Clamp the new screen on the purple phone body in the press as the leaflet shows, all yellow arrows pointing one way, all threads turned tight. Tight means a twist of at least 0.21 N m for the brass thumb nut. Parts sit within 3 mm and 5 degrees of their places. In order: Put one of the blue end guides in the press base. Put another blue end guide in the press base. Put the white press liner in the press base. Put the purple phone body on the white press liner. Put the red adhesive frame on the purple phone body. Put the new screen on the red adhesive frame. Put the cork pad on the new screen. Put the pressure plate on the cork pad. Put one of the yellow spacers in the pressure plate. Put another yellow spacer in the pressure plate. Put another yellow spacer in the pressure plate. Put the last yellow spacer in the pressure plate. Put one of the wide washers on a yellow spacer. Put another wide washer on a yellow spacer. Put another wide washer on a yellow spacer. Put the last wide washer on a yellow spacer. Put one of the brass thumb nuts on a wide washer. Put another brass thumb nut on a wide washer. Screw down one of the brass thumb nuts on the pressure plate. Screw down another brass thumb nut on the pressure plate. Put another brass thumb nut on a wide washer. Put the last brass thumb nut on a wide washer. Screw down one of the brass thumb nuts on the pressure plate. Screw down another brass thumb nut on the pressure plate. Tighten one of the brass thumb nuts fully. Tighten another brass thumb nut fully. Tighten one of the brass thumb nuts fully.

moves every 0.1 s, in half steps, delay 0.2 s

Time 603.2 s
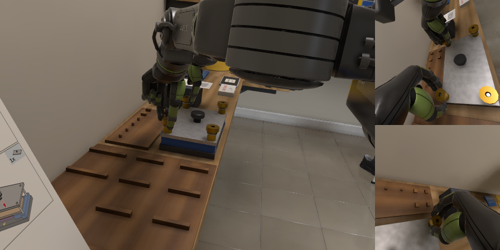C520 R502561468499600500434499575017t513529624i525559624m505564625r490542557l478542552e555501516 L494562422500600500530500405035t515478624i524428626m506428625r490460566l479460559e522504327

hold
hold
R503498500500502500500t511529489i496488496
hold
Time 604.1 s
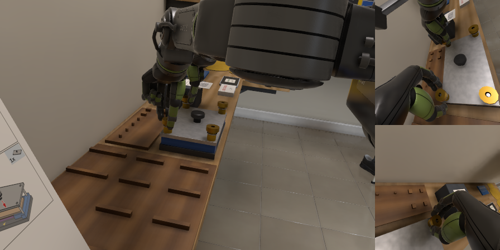C520 R502561468499600500448499585017t512530624i524560625m505564626r490543556l478542551e552500512 L494562422500600500530500405035t515478624i524428626m506428625r490460566l479460559e522504327

R503498500500504500500
hold
hold
R503498500500504500500t510523492i497490496m500484493e499492496
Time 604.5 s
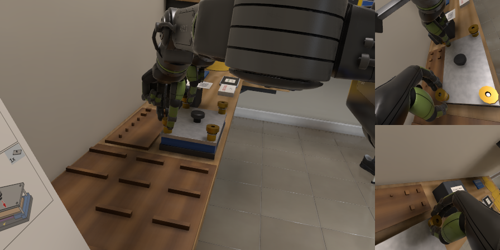C520 R502561468499600501455499589017t513530624i524560625m505564626r490543556l478542551e551499510 L494562422500600500530500405035t515478624i524428626m506428625r490460566l479460559e522504327

R503498500500508500500t503508498i499497499m500494498e497486492
R503498500500512500500t500499500i500501500m500501500e494484486
R503498500500516500500t500497500i500503500m500503500
R504498501500520500500t501495500i500505500m500504500e491484480
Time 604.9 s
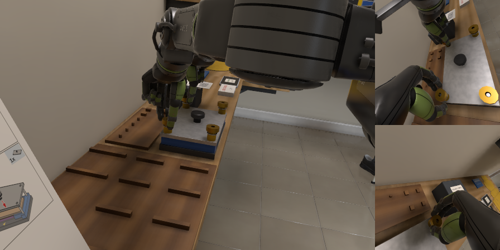C520 R502561468499600501459499591018t512529624i525560625m505565626r490543556l478542551e550496508 L494562422500600500530500405035t515478624i524428626m506428625r490460566l479460559e522504327

R504498501500522500500t502492500i500511500m500508499r500498504l501498504e493476479
R503498500500520500500t502494500i500512500m501505499r500499504l500499503e493478479
R501498499500518500500t502497500i499508500r500498507l501498506
R501496499500516500500i499501500e494488483
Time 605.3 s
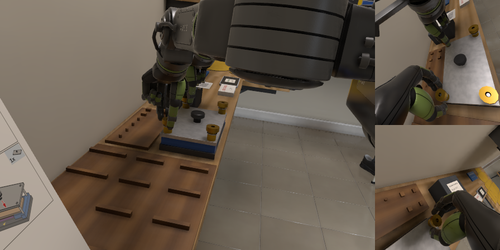C520 R502561468499600501470499595029t513524624i525566625m505570626r490542557l478541551e549493505 L494562422500600500530500405035t515478624i524428626m506428625r490460566l479460559e522504327

R501498501500512500500m500499500r500500504l500500503
R501498501500506500500r500500502l500500502
Rr500500502
hold
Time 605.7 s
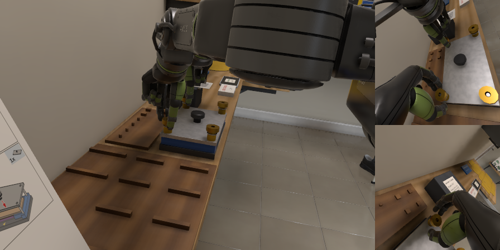C520 R502561468499600501482499598037t514521624i524573625m506572625r490540563l478539557e548491502 L494562421500600500530500405035t515478624i524428626m506428625r490460566l479460559e522504327

Rl501500501
Rr500500501
R503496503500496500500
R504496504499484501500e509488508
R503496503499450501500
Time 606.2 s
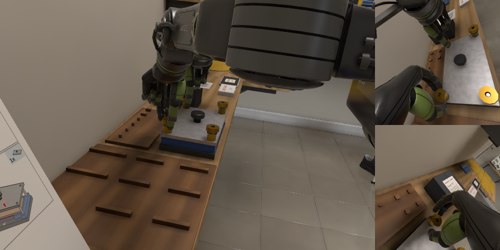C520 R502561468500600501482499598036t514521624i524572625m506572625r490540566l479539559e548491502 L494562422500600500530500405035t515478624i524428626m506428625r490460566l479460559e522504327

R501496501500416500500
R501498501500396500500e552494570
R501498501500388500500
R503498500499386499500e572508578
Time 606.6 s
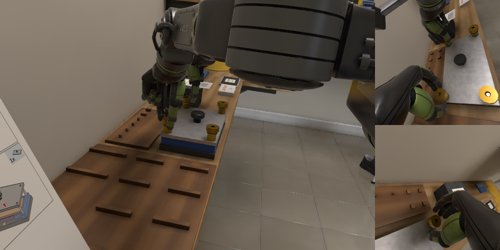C520 R502561469500600500441500581036t514521624i524572625m506572625r490540566l479539559e553489509 L494562421500600500530500405035t515478624i524428626m506428625r490460566l479460559e522504327

R501498499497388500500
R501496499499400501500e563512556
R500498500499414501500e547498535
R501498499497422500500
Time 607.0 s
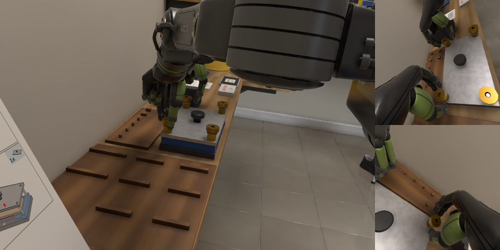C520 R503561468501600500401501510036t514521624i524572625m506572625r490540566l479539559e567490525 L494562422500600500530500405035t515478624i524428626m506428625r490460566l479460559e522504327

R501498499497428500500
R500496500499434501500
R499496499499440501500e503532511
R499496499499456501500
